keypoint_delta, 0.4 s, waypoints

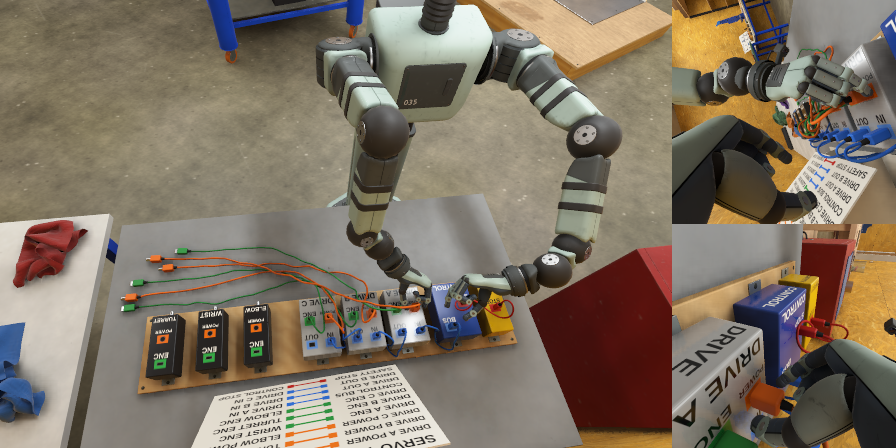R 235 863 258, 7 73 -68, 99 2 13, 20, tips 12 16 104, 12 62 105, 5 36 62, -8 34 55. L 296 751 216, -51 57 -65, 82 9 -57, 20, tips 12 -17 105, 12 -62 105, 5 -36 62, -8 -34 55. Base. Camera 1778, 4 87 49, 100 -4 0

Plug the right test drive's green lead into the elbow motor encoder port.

R498481516504501502495500500t500500500i499500500m500500500r500500500 L500500500496500503504501497t500500500i500500500m500500500r500500500 B500500500
